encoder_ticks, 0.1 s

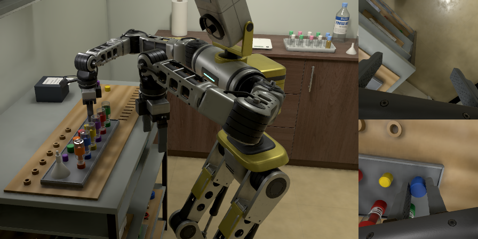R joints 89 59 -89 102 -91 90 52, 445 -288 924, 0 -1 -100, -16 -99 1, 24. L joints 110 50 -87 116 111 -101 69, 362 179 1060, 0 0 -100, 0 100 0, 110. Torso joints 381. Base. Camera 687 1117 1607, -35 -82 -45, -92 38 1
3060,2720,1034,3206,1017,3077,2638,24,3304,2612,1063,3372,3307,901,2836,110,381,0,0,2048

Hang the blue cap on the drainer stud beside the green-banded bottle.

3049,2721,1030,3206,1008,3064,2638,21,3304,2612,1063,3372,3307,901,2836,110,381,0,0,2048
